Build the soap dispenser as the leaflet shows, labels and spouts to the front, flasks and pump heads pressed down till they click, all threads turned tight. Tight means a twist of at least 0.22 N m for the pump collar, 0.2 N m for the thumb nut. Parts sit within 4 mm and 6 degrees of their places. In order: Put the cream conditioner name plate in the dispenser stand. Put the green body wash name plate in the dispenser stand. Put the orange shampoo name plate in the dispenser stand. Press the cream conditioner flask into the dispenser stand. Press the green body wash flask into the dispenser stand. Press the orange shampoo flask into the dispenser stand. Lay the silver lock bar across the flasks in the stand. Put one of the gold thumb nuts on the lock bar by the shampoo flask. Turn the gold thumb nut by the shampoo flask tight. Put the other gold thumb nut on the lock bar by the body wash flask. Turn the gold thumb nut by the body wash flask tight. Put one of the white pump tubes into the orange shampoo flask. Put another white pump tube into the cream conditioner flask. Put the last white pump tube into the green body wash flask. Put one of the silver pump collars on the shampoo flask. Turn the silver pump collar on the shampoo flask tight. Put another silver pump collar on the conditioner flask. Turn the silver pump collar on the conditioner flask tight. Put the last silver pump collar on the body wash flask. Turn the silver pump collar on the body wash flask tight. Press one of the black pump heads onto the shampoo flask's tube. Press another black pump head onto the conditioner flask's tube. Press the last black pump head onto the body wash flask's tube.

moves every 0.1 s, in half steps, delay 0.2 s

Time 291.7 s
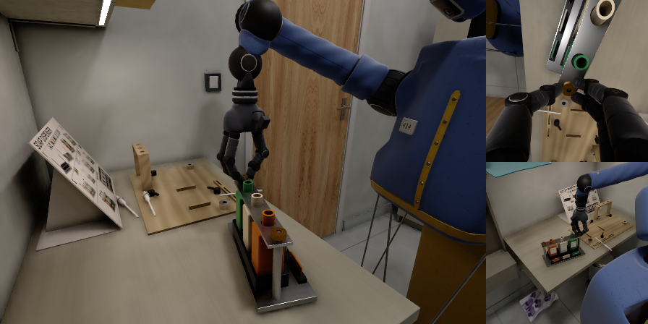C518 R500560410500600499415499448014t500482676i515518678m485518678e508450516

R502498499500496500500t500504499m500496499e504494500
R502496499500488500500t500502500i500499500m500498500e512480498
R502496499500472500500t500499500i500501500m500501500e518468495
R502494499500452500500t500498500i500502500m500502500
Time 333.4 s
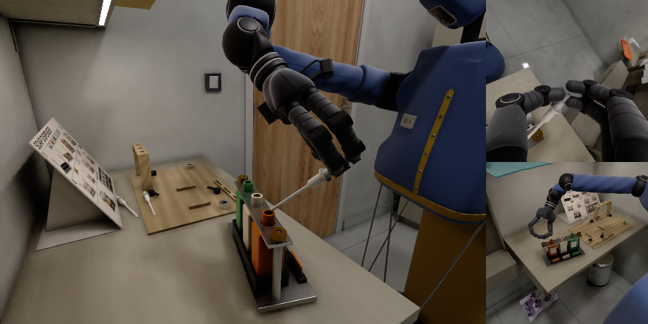C518 R536532339555567450478454414000t500486658i515507659m485508661e508483494

R494510506
R493512508
R494512506
R492508506
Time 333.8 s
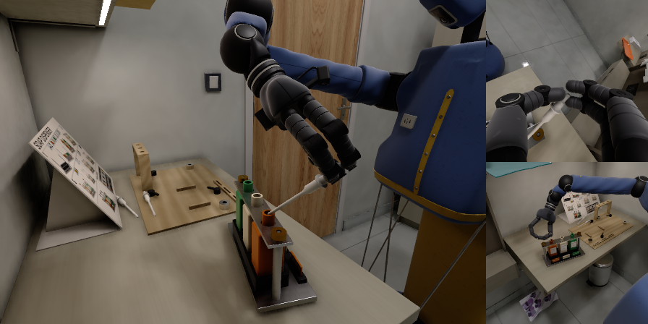C518 R535535340555567450477454414000t500486658i515507659m485508661e508484495

R484496513
R476484522
R469480528
R466482530t500502499
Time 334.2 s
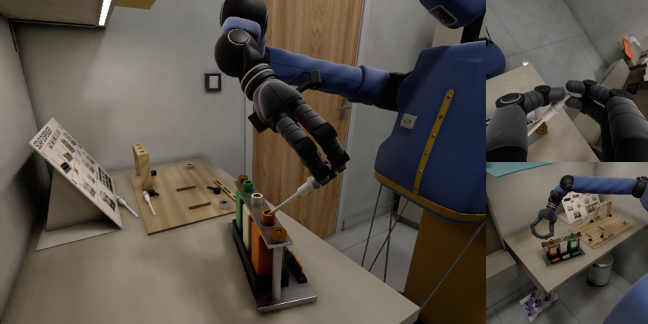C518 R531534343555567449478453414000t500486658i515507659m485508661e508484498

R462490531i500499500e502484524
R461498532
R465508532t500501499i500501500
R468522529i500501500
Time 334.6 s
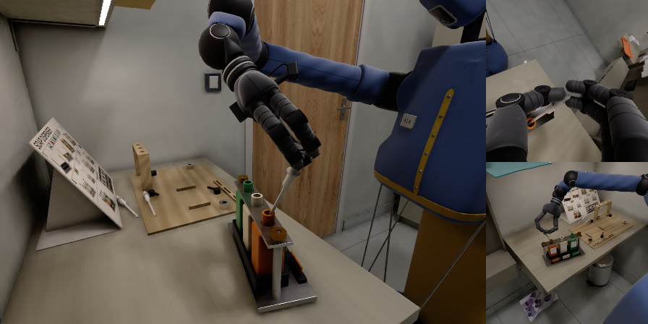C518 R522532350555567449477453414000t500487658i515507659m485508661e508481504

R470538525
R476552522m500497498
R483560516
R488562511e495526507
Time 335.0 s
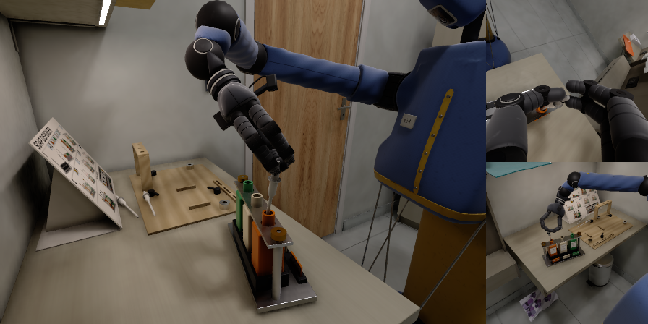C518 R516540356555567449478453414000t500486658i515508659m485507661e507485508

R496554505501502502500
R500544500
R502538499
R502530499
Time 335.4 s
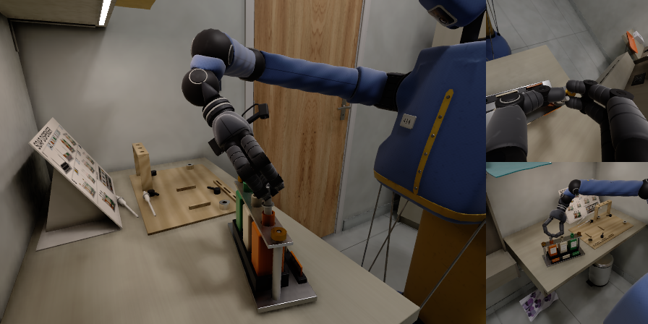C518 R514552358554567449477454414000t500486658i515508659m485507661e506490510

R502516499
hold
Ri500499500
R498510496502500499500t500501501m500495498
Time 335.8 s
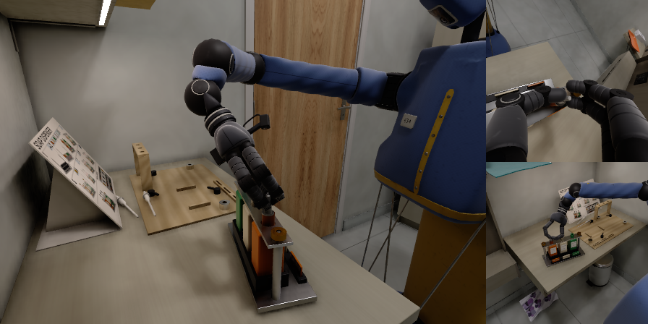C518 R514555358554567449477453414000t500488656i515508659m485509661e506492510

Rm500494498
Ri500499499
R499504498t500498501i500503500m500498499
R500498500500500500500t500494502i500509501m500506499
R500496500t500490502i500513501m500511499
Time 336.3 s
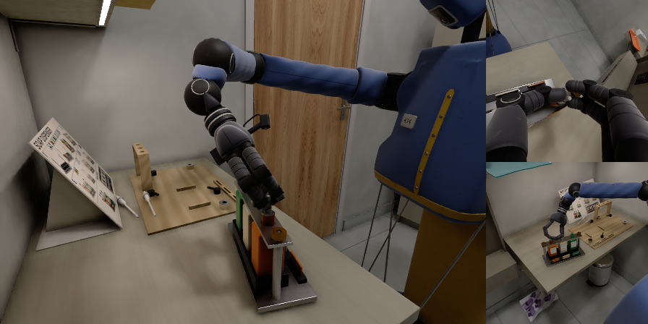C518 R514555358554567450477454414000t500488656i515507659m485509661e506492509

R499490503t500490503i500511501m500511500
R498482505t500492502
R497478506498500501500t500498500m500503500
R497476506
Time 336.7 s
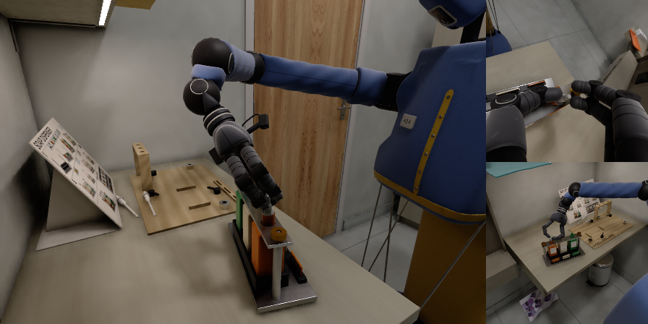C518 R513554359554567450477454414018t500479659i515519660m485519660e506491511

R494476506
R495484503
R500494500
hold
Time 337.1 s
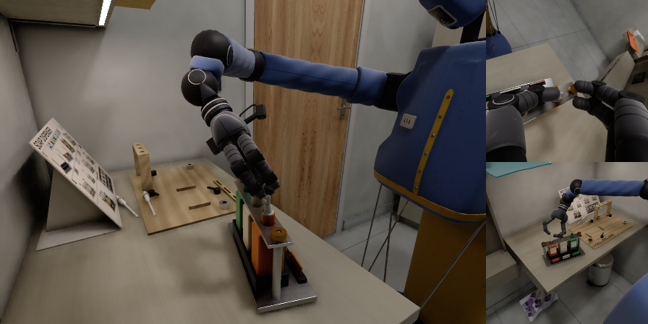C518 R511549361554567449477453415021t500478658i515520660m485520660e506489512

hold
R499494503t500501500i500499500m500499500
R491490509503502501500
R477494521507504501500
R465504532513508502500e506470503
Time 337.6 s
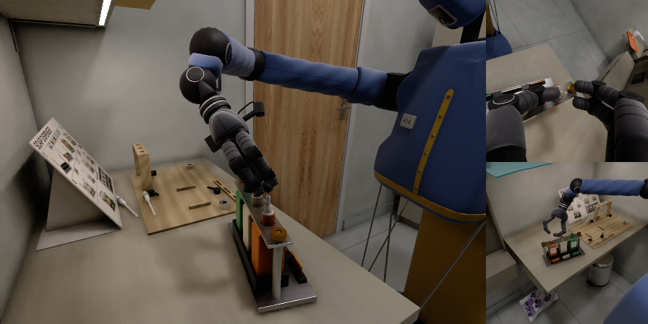C518 R511549361554567449477454414020t500478658i515520660m485520660e507488512

R444518548520512503500
R430528560527516504500
R423536564530520505500
R423538564529522507500
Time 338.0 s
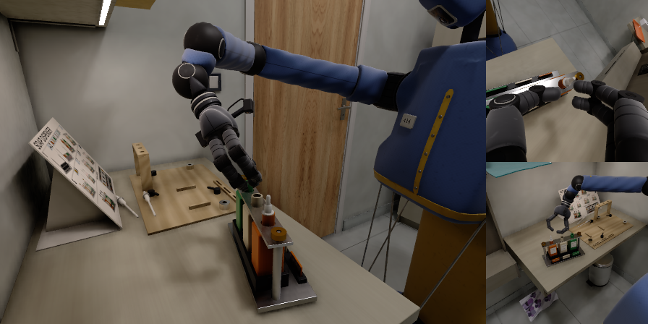C518 R501552370549573453471463412019t500479658i515520660m485520660e508481514

R424538566530522509500e510464488
R425536567530522509500
R424534566528522510500
R424534566529524512500
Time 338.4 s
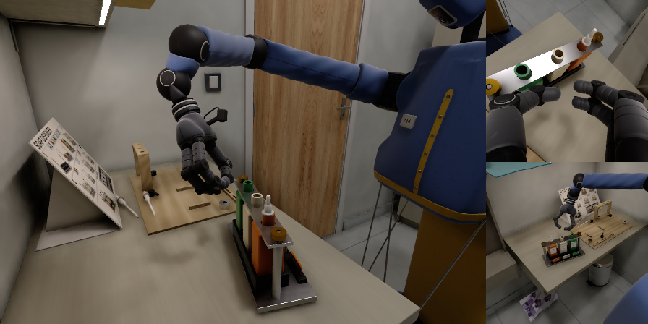C518 R483561385540584463458481411019t500479658i515519660m485519660e510474513

R423534568529524512500
R423534568527524513500e506486477
R425532567525526514500e503492480
R423530568524526515500e500498479
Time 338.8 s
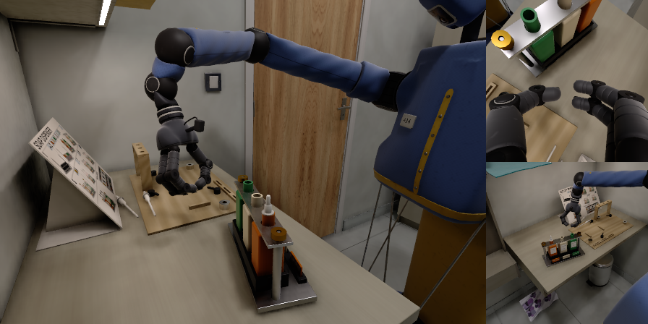C518 R466569401529592474444494418019t500479658i515519660m485519660e511471511

R423530568524526515500e500500479
R422530571524526515500e499506478
R424530570523526517500e497514481
R425532567521526518500e495520482
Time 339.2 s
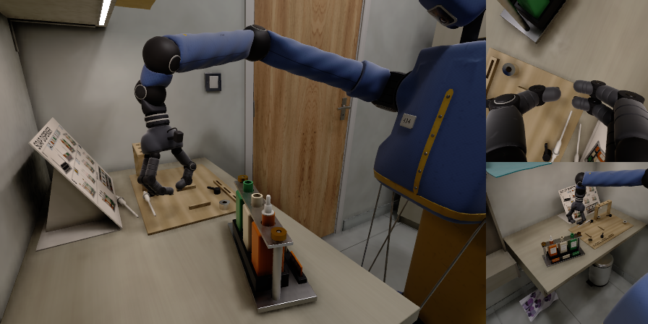C518 R449576416516598486429502430019t500479658i515519660m485519660e511471508

R425536567518526517500e495520482
R430538565516524517500
R450534547512516514500
R471530527507510510500
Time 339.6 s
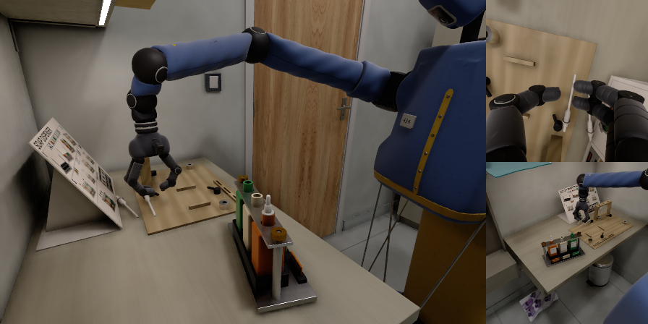C518 R432584432504600497417502445019t500479658i515519660m485519660e510474506

R490522510
R499516503
R502508499
R502502499501500502500
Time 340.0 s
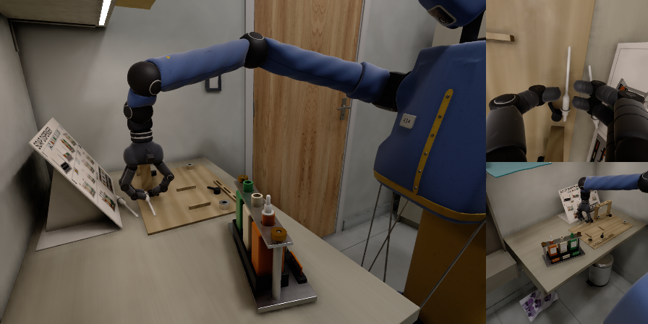C518 R426590437500600502413500450019t500479658i515519660m485519660e509478506

hold
R504496498
hold
hold
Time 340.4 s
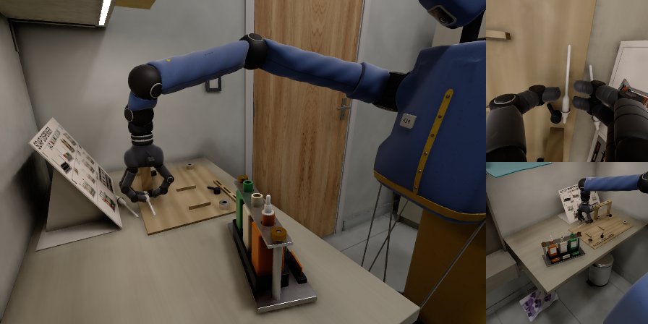C518 R426591438499600502413500450019t500479658i515519660m485519660e509478506

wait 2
R501506502
R502518504
R502526504503500501500
R501528502
R502522499
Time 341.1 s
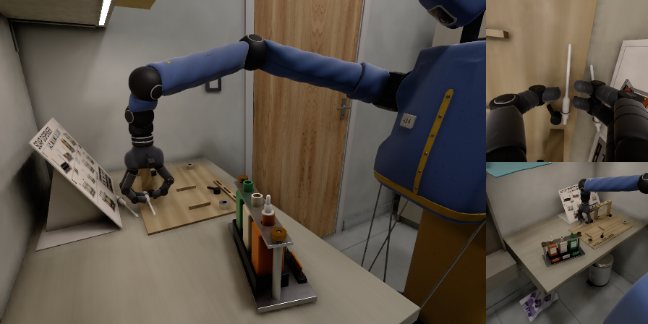C518 R426594438499600502413500450019t500479658i515519660m485519660e508480506

R502512499
R502502499
hold
hold
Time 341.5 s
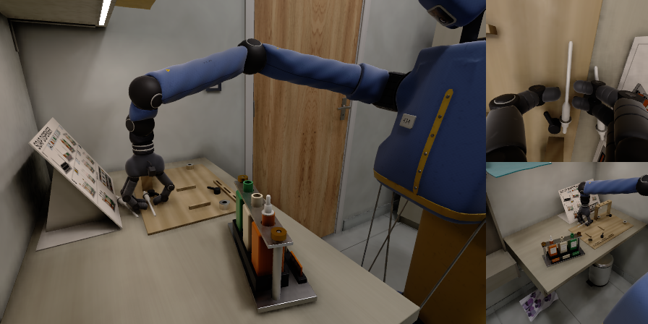C518 R425599438499600503413500450019t500479658i515519660m485519660e508482506

Rt500505500i500495500m500495500
hold
Rm500495500
Rt500503500i500495500m500495500
Rt500503500m500495500
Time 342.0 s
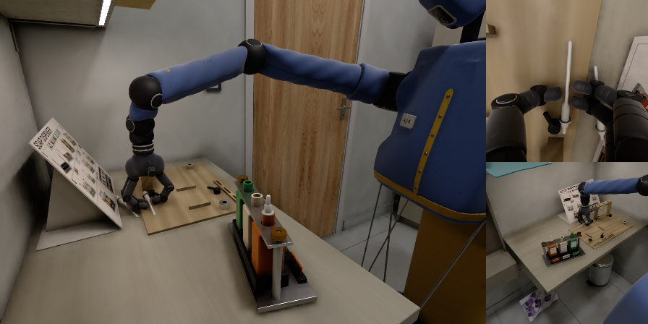C518 R425599438498600503413500450011t500483658i515516660m485516660e508482506

Rt500503500i500496500m500495500
Rt500504500i500496500m500495500
Rt500499500i500496501m500501500
Ri500496501m500501500
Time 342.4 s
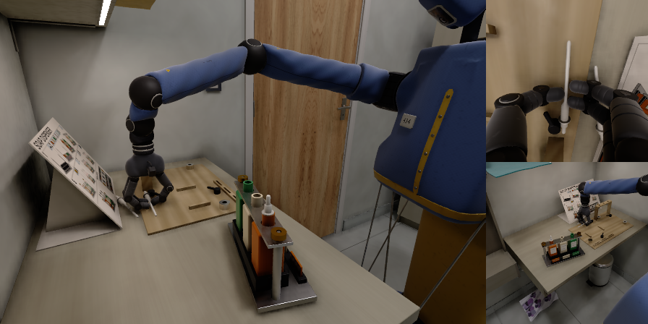C518 R425599438499600503413500450004t500485659i515512660m485511660e508482506

Rt500501499i500501500m500498499
Rt500504498i500500499m500496498
Rt500506497i500499498m500495498
Ri500498499
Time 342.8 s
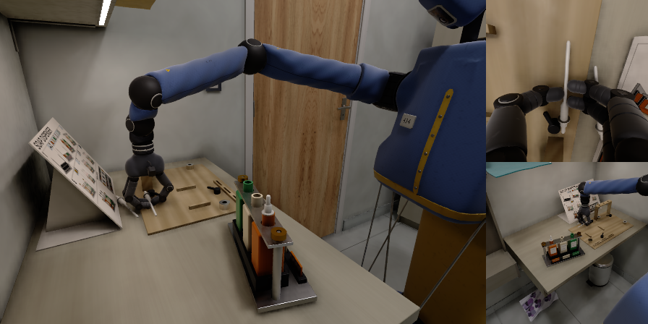C518 R425599438498600503413500450004t500484658i515510660m485511660e508482506

Rt500504498i500497499
hold
Rm500496498
hold
hold
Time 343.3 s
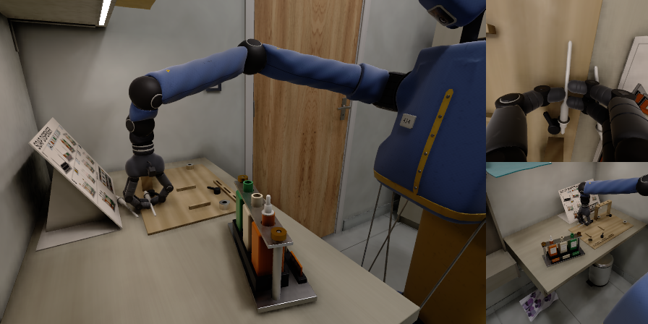C518 R425599438498600503413500450001t500486658i515510659m485510660e508482506

R504484498
R505468497e504486491
R509460495500504500500
R518464491500512500500
R534476482500526500500
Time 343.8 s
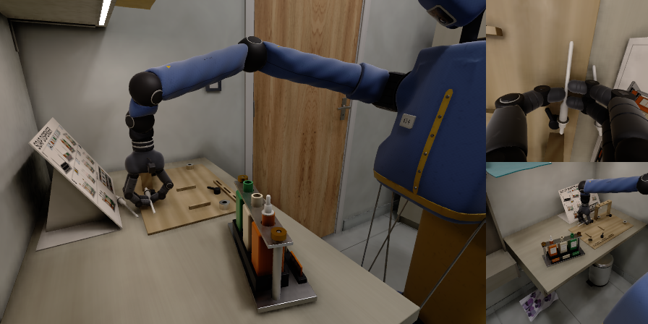C518 R426594438499600503413500451001t500486658i515510659m485510660e509479506

R549486474500540500500
R563500464499552498500e496514505
R568512461499558498500e494520501
R552520470502544499500e497516495
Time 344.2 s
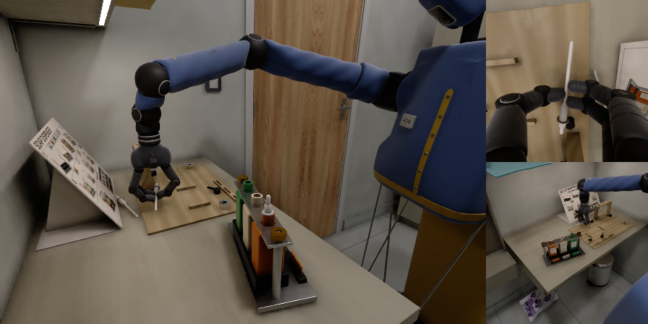C518 R436591433499600503403500478001t500486658i515510659m485509660e509478509

R532522483502526499500e500506487
R514520492e500504487
R505518497e497512490
R502510499e496514493
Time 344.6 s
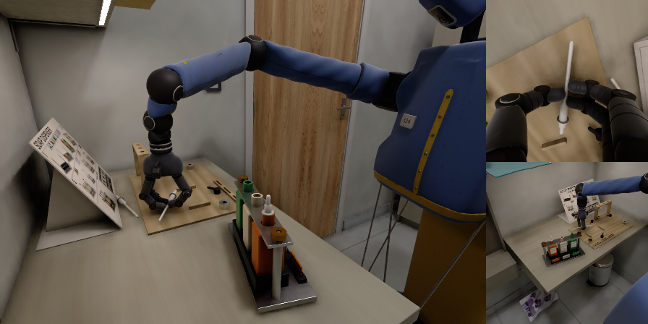C518 R443596429500600504400500500001t500486658i515510659m485509660e508479509

R502502499e497512495
Re499506494
hold
hold
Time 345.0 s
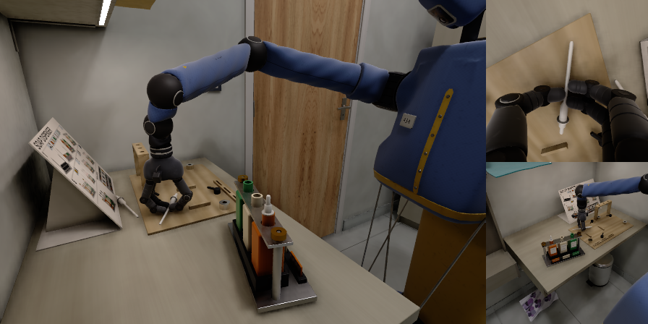C518 R443598429500600504400500500001t500486658i515510659m485509660e508480508

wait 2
R502500499
R504502498t500504499i500496498
R504504498
R502504499
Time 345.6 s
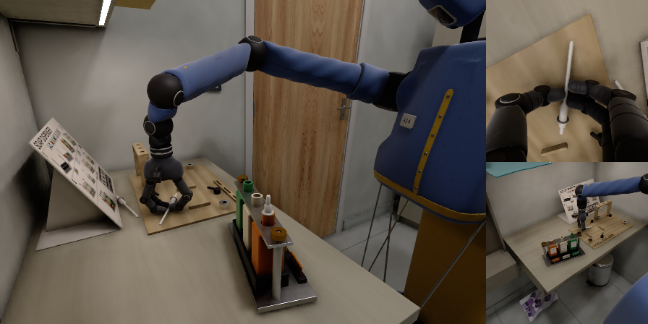C518 R443598429500600504400500500001t500486658i515510659m485509660e508480508

R502496499
hold
hold
hold
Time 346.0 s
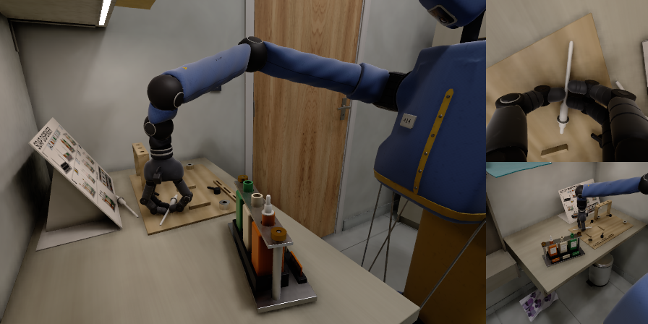C518 R443598429500600504400500500001t500486658i515510659m485509660e508480508

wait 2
Rt500503498
Rt500501499i500499499m500499499
Rt500499500i500501500m500501500
Rt500498500i500502500m500502500
Rt500497500i500503500m500503500
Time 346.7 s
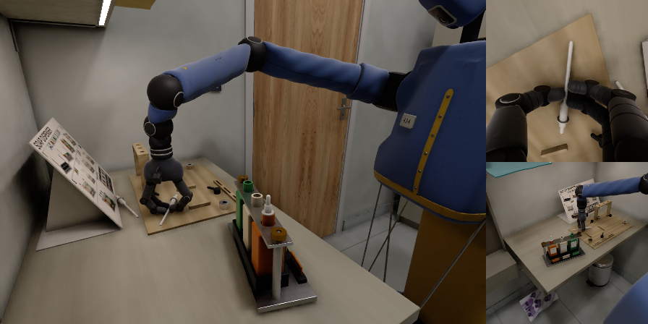C518 R443598429500600504400500500003t500485659i515511659m485510660e508480508

Rt500496500i500504500m500504500
Rt500490500i500511500m500512500
Rt500492500
hold
Rt500497500
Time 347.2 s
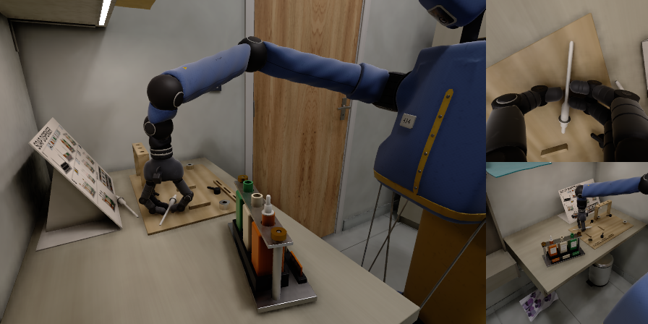C518 R443598429500600504400500500017t500478658i515518659m485518660e508480508

Rt500499500
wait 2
Ri500501500
R502496499
R502492499
R504486498
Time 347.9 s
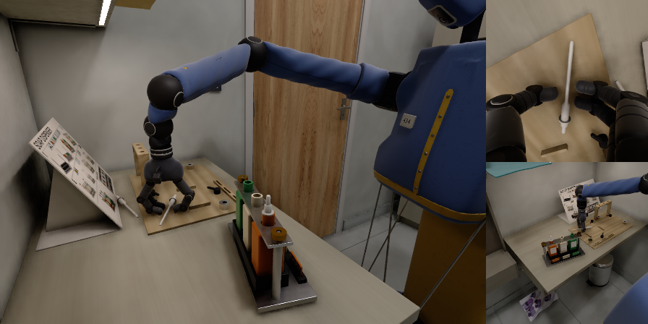C518 R443598429500600504400500500026t500475658i515523659m485523660e508480508

R504478498
R502470499
R505464502
R508460507
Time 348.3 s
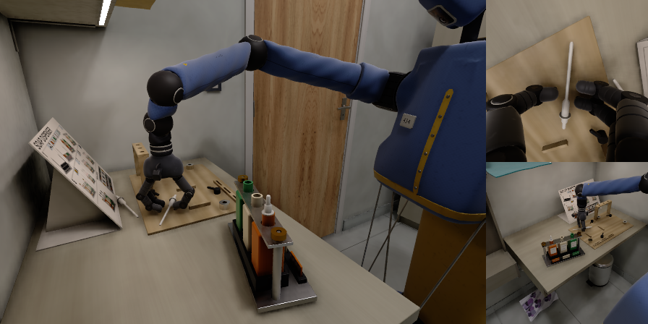C518 R443594429500600504400500500027t500475658i515523659m485523660e509478509

R521460523
R536460542e508476553
R548462560e516460573
R557460572500500500500e526442579
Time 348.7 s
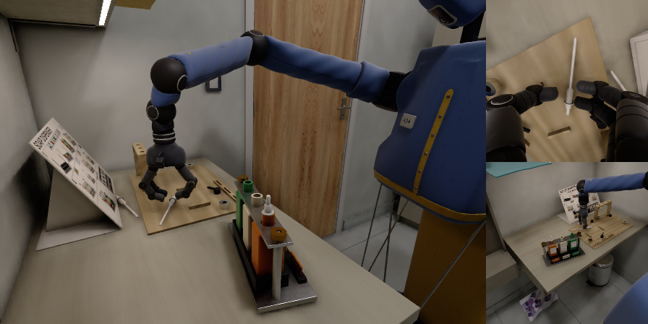C518 R447587434500600504400500500027t500475658i515523659m485523660e510473517

R564460577e528450587
R563456575e528464590
R556460570e525476580
R549466558e521484566
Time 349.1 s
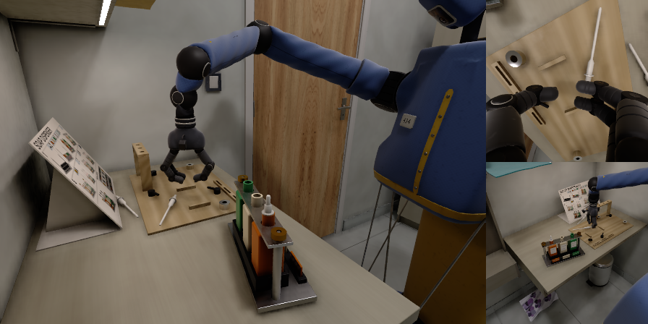C518 R460578450499600504400499500027t500475658i515523659m485523660e517461536

R538476541e517490545
R525484525e511496528
R513490511501500497500e504500512
hold
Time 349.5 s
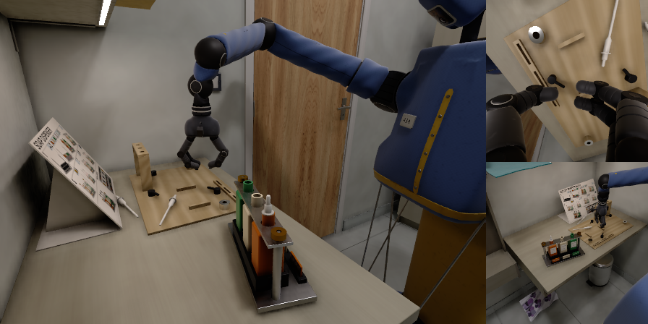C518 R467573460499600504400499500027t500475658i515523659m485523660e522458548

hold
hold
B504502500
B514507500
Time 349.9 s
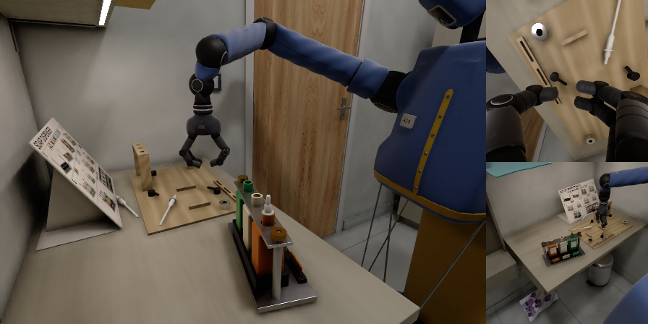C518 R468572460500600504400500500027t500475658i515523659m485523660e522457548

B524512500
B533516500
B539518500
B541520500
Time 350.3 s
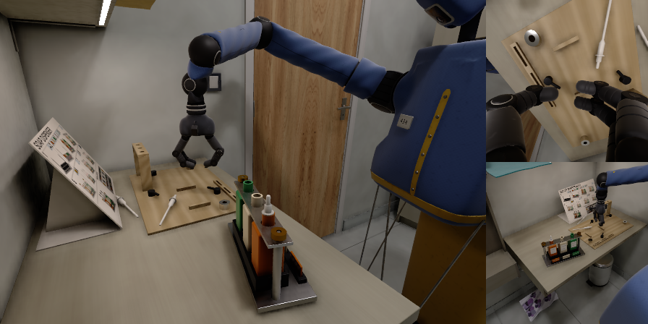C518 R459573454500600504400500500027t500475658i515523659m485523660e513458541

B540520501
B537518501
B529514500
B520509500
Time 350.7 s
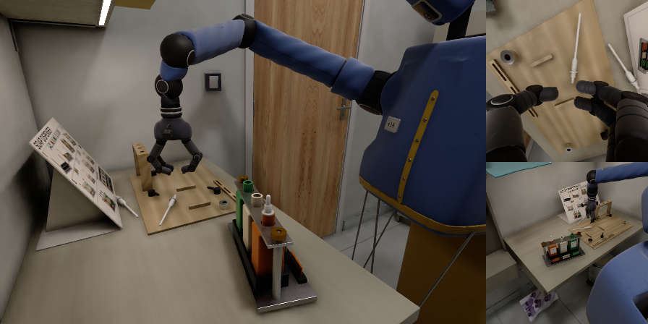C518 R444573443500600504400500500027t500475658i515523659m485523660e498457531

hold
hold
hold
hold
